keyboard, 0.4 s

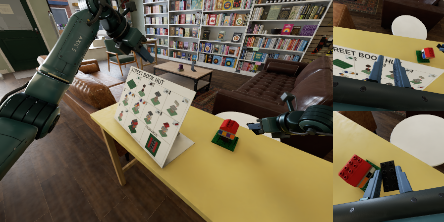R 360 348 418, -10 69 71, 99 0 13, 31. L -69 111 524, 51 71 49, 68 1 -73, 22. Base. Camera 453, 0 55 84, 100 0 0

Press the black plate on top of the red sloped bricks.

R> a33 r28 s11 e16 x31
